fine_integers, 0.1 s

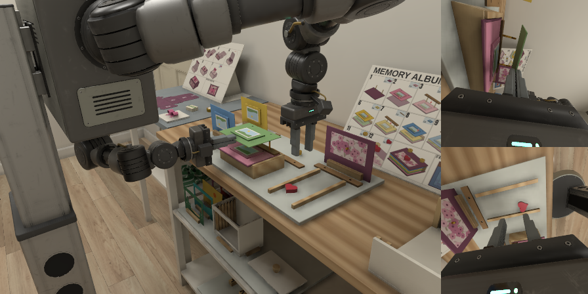R 478 -237 133, 0 0 -100, -100 0 0, 36. L 402 -29 111, 99 -16 0, 0 0 100, 1. Base. Camera -115 -812 512, 47 78 -41, 84 -54 -5
47847,-23732,13296,-22200,22195,-33,3594,40186,-2906,11088,12803,10924,10839,95,0,0,0

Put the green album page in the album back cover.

47829,-23746,13304,-22197,22194,-33,3594,39636,-2974,11009,12769,10835,10798,0,4,2,4
